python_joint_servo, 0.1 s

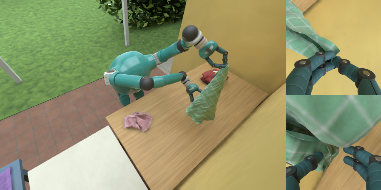R joints 143 10 -91 71 -135 80 69, 629 216 1006, 92 6 -38, -30 -50 -81, 37, tips 0 -28 146, 12 26 147, -12 27 147. L joints 165 43 -80 51 -122 106 81, 639 184 1354, 73 47 -49, 16 58 80, 0, tips 0 7 145, 12 -5 147, -12 -4 146. Torso joints 337. Base. Camera 869 -476 1763, -53 37 -76, 56 83 2
right.servo_j([2.497, 0.177, -1.583, 1.236, -2.349, 1.394, 1.204])
right.gripper.move(0.037)
right.move_thumb(0.000, -0.028, 0.146)
right.move_index(0.012, 0.026, 0.147)
right.move_middle(-0.012, 0.027, 0.147)
left.servo_j([2.875, 0.742, -1.394, 0.890, -2.127, 1.842, 1.418])
left.gripper.move(0.000)
left.move_thumb(0.000, 0.007, 0.145)
left.move_index(0.012, -0.005, 0.147)
left.move_middle(-0.012, -0.004, 0.146)
torso.move(0.337)
base.move(0.000, 0.000, 0.000)

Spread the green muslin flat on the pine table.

right.servo_j([2.497, 0.179, -1.583, 1.239, -2.349, 1.395, 1.205])
right.move_middle(-0.012, 0.026, 0.147)
left.move_thumb(0.000, -0.010, 0.136)
left.move_index(0.012, 0.009, 0.140)
left.move_middle(-0.012, 0.008, 0.140)
